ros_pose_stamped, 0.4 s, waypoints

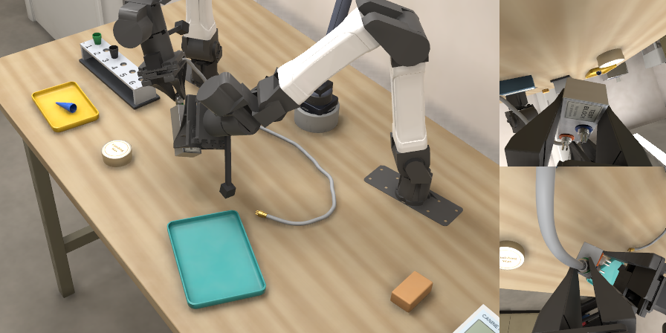R 287 -135 148, 4 37 -93, -59 76 27, 17. L 331 -68 79, 1 -87 -50, 86 -24 44, 45. Camera 1099 814 1013, -56 -52 -65, -68 73 1
right_pose: {position: {x: 0.2873, y: -0.1353, z: 0.1482}, orientation: {x: -0.301, y: 0.935, z: 0.171, w: 0.076}}
right_gripper: {position: 0.0166}
left_pose: {position: {x: 0.3311, y: -0.0685, z: 0.0788}, orientation: {x: 0.749, y: 0.434, z: -0.247, w: 0.435}}
left_gripper: {position: 0.0448}

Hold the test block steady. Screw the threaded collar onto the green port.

right_pose: {position: {x: 0.2883, y: -0.1368, z: 0.1476}, orientation: {x: 0.017, y: 0.915, z: 0.401, w: -0.054}}
right_gripper: {position: 0.0138}
left_pose: {position: {x: 0.3312, y: -0.0685, z: 0.0789}, orientation: {x: 0.749, y: 0.434, z: -0.247, w: 0.435}}
left_gripper: {position: 0.0346}
